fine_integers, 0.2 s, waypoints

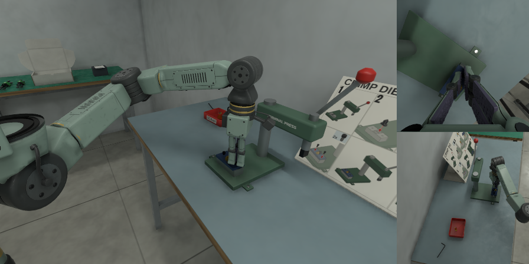R 656 -229 68, 0 0 -100, -96 -28 0, 5. Base. Camera 211 -467 416, 67 58 -47, 65 -76 -1
65568,-22894,6757,-25119,18823,16,529,0,0,0

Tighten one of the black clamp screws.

65501,-22910,6672,-24223,20070,-31,1329,-69,0,0
